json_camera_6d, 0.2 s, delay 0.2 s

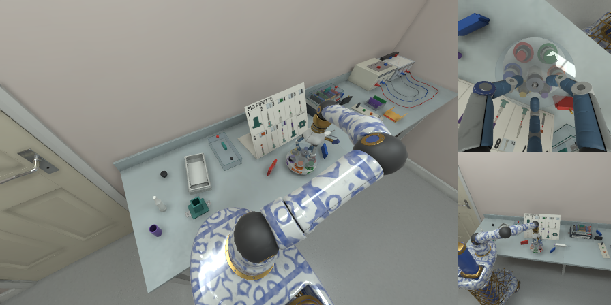R 384 -8 873, 1 62 78, -86 41 -32, 44, tips 0 -30 146, 26 15 147, -25 15 146. Base. Camera 1596, 0 -62 -78
{"arm": {"position": [0.384, -0.008, 0.873], "rotation": [0.517, 0.667, -0.536, -0.856, 0.410, -0.316], "gripper": 0.044, "thumb": [0.000, -0.030, 0.146], "index": [0.026, 0.015, 0.147], "middle": [-0.025, 0.015, 0.146]}, "base": [0.000, 0.000, 0.000]}

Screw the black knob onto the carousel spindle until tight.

{"arm": {"position": [0.303, -0.013, 0.852], "rotation": [0.518, 0.667, -0.536, -0.856, 0.409, -0.317], "gripper": 0.054, "thumb": [0.000, -0.035, 0.146], "index": [0.031, 0.018, 0.146], "middle": [-0.030, 0.018, 0.146]}, "base": [0.000, 0.000, 0.000]}
